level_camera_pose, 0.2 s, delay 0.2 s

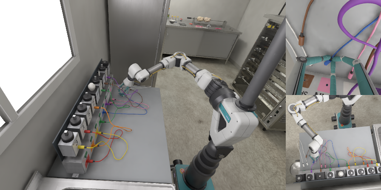R -108 769 969, -34 93 15, -45 -2 -89, 4, tips 0 -16 199, 2 1 199, -6 3 201. Base. Camera 781, 6 61 79, 100 -9 0
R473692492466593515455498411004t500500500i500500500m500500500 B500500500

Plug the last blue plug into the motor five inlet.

R474691493466593515455498411008t500512496i486492493m518490492
